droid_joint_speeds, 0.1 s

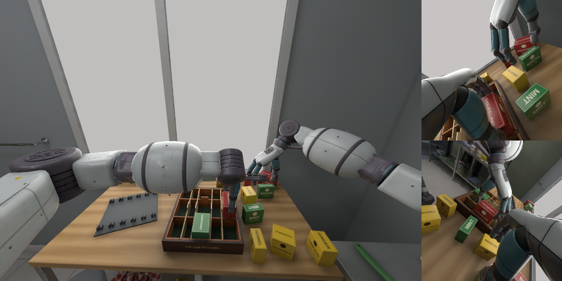R joints 108 43 -72 75 116 -87 -69, 791 -221 1048, 0 0 -100, -19 98 0, 74, tips 21 11 153, 30 105 155, 6 105 154. L joints 116 27 -91 113 52 -87 87, 696 -58 1018, 1 1 -100, -100 1 -1, 86, tips 22 -6 153, 30 -113 155, 6 -113 155. Torso joints 445. Base. Head 2 20. Camera 226 4 1443, 94 4 -34, 4 -100 0

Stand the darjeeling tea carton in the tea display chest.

[0.00, 0.00, 0.00, 0.01, 0.00, 0.00, 0.00, 0.38, 0.000, 0.000, 0.000, 0.000, 0.000, 0.000, 0.000, 0.000, 0.000, -0.10, 0.00, -0.04, -0.01, -0.12, 0.04, 0.02, 0.40, 0.000, 0.000, 0.000, 0.000, 0.000, 0.000, 0.000, 0.000, 0.000, 0.000, 0.000, 0.000, 0.00, 0.00, 0.00]
